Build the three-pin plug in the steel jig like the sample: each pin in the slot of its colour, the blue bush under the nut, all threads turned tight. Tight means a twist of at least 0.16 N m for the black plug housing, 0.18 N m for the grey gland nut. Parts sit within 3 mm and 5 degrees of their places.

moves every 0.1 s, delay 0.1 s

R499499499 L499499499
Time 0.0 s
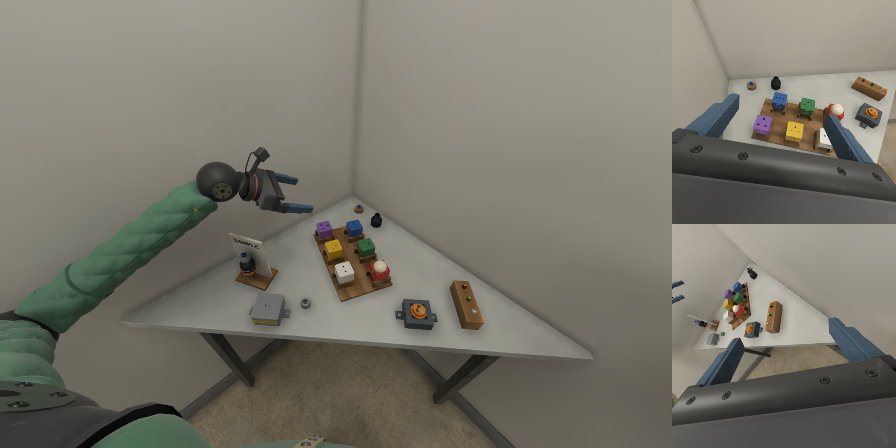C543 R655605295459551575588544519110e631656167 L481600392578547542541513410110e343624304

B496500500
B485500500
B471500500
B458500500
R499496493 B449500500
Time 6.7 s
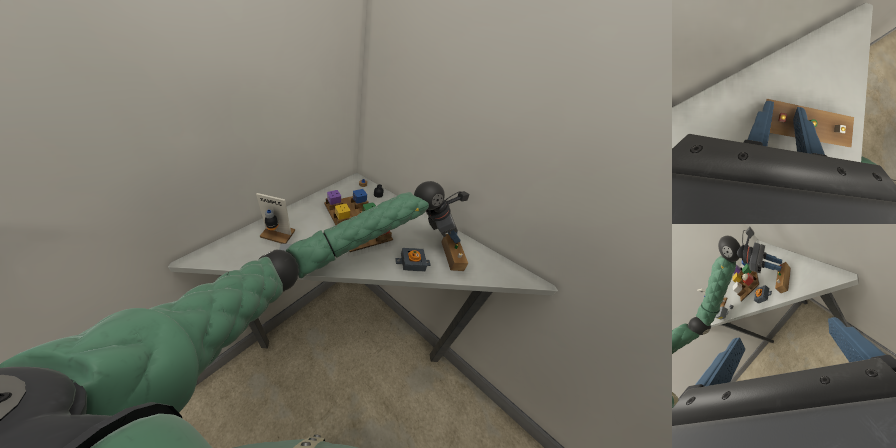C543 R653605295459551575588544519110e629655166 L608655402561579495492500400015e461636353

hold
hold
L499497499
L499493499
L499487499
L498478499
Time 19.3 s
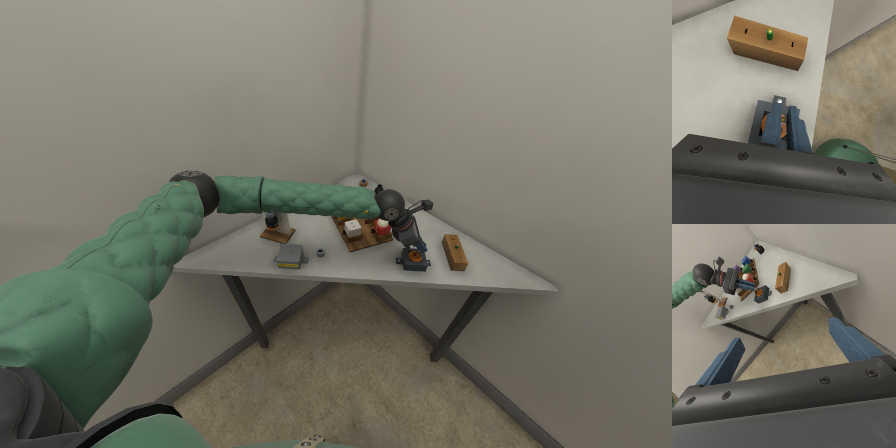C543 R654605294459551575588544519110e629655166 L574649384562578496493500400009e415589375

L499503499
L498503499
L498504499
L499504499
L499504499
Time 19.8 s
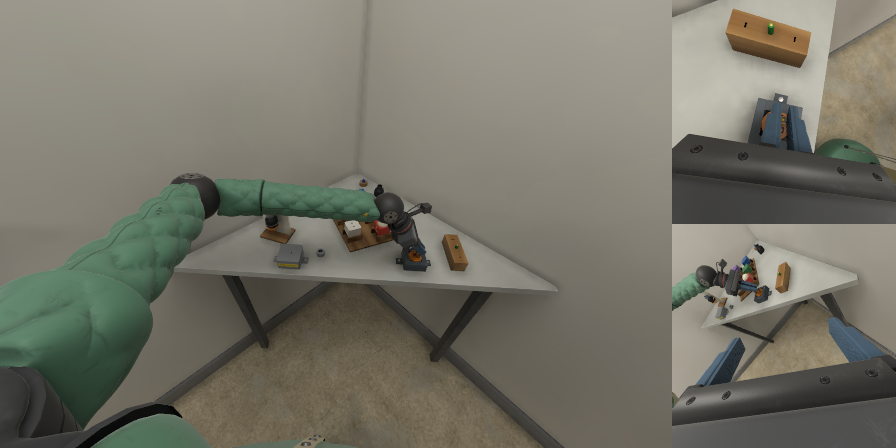C543 R654605294459551575588544519110e629655166 L574652384562578496493500400009e415590374

L499504499
L499504499
L499503499
L499501499
L499500499
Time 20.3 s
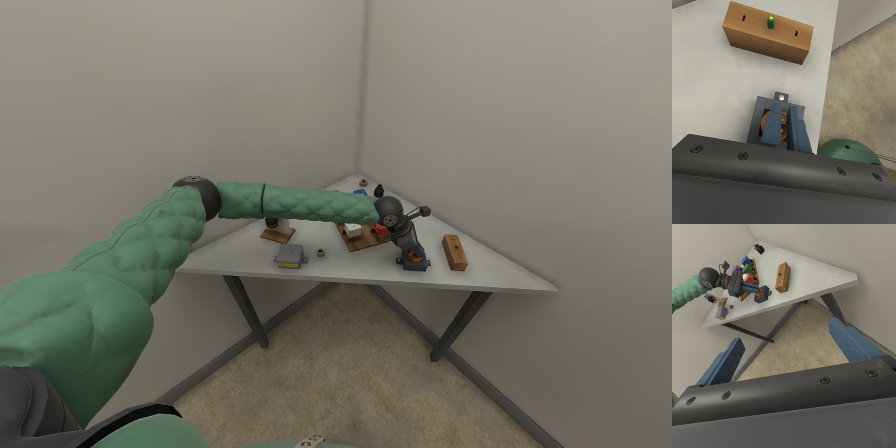C543 R654605295459551575588544519110e629655166 L574655384562578496493500400009e415592374

hold
hold
L499499499
hold
hold
hold
L499498499
hold
hold
hold
L499498499500500500511
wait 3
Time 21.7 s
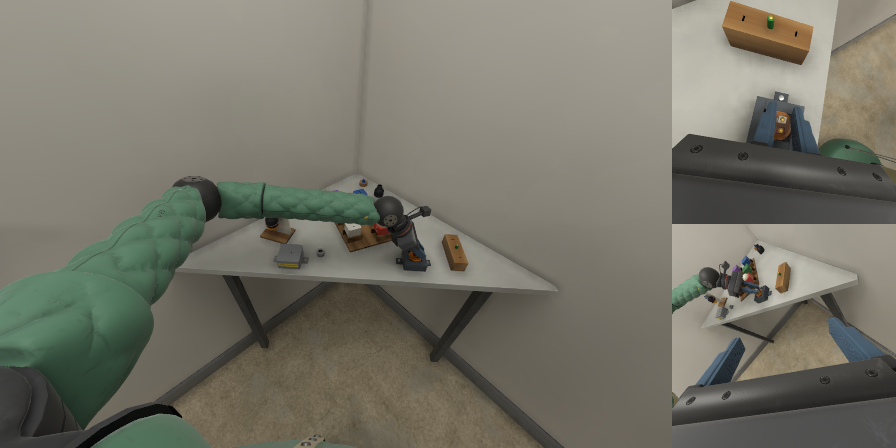C543 R654605294459551575588544519110e629655166 L574654384562578496493500400020e415591374

hold
L499494499
L500488499500499500508
L507480501500497500500
L518477504500493501500
L536480509500487501500
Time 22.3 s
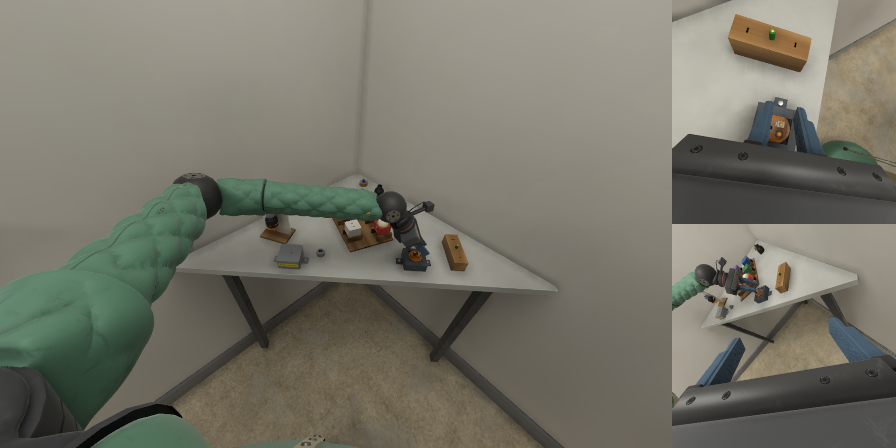C543 R654605294459551575588544519110e630655166 L578648385562579499498500400028e419589376

L549487513500482501500
L555494514501479500500
L554498514501479499500e561508501
L542505511501483499500
L529510508501488499500
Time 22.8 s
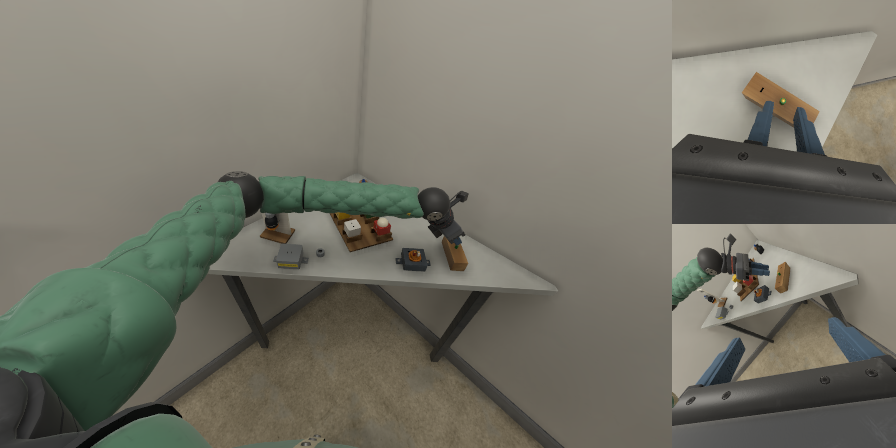C543 R653605295459551575588544519110e629655166 L604646392558579519532500405028e446591377

L513513504501494499500
L502511501
L498506500
hold
hold
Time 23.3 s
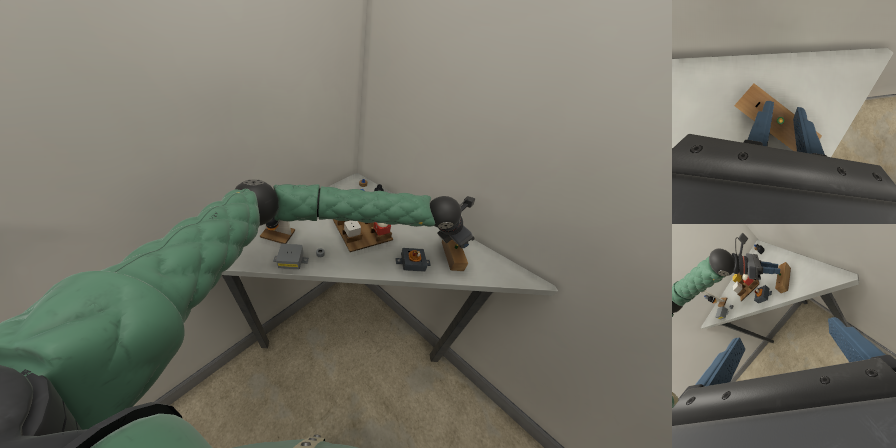C543 R653605294459551575588544519110e629655166 L608651393558578523536500407028e450595376

hold
L499503499500499500500
L499507499
L498508499
L498507500500500499472
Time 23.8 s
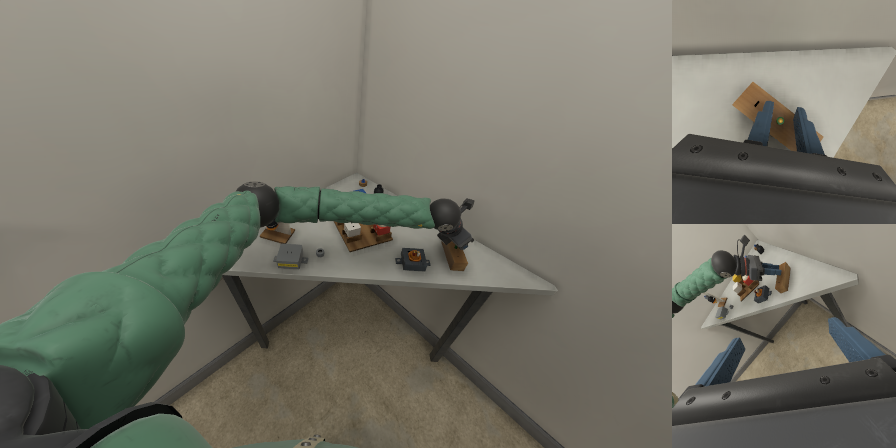C543 R653605295459551575588544519110e629655166 L608654393557578523537500407028e450597375

L499504500
L499501499500500500500
hold
hold
hold
L499497499
